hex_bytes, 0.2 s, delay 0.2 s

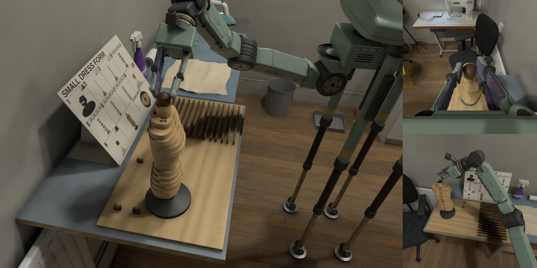R -64 365 571, -18 55 -82, -98 0 21, 28. Base. Camera 756, 3 65 76, 100 -4 0

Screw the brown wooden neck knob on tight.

7F57D880753E7FE9F2C91800800800
